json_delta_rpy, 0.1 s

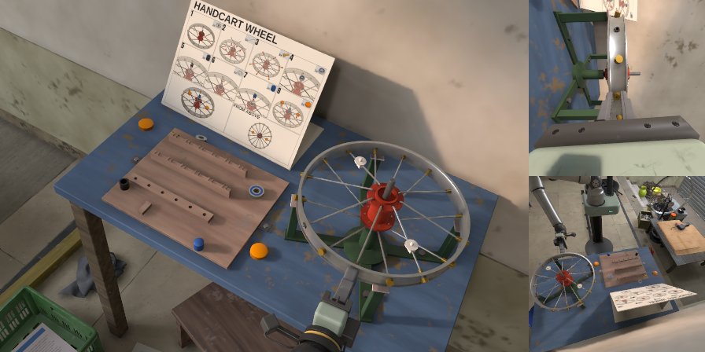R 550 -298 129, 100 5 -1, 0 6 100, 13. Camera 37 -334 916, 61 26 -75, 48 -87 9

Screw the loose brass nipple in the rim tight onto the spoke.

{"arm": {"position": {"x": -0.1, "y": 0.4, "z": -0.1}, "rotation": {"roll": 7.2, "pitch": 0.4, "yaw": -0.2}, "grip": 0.09}}
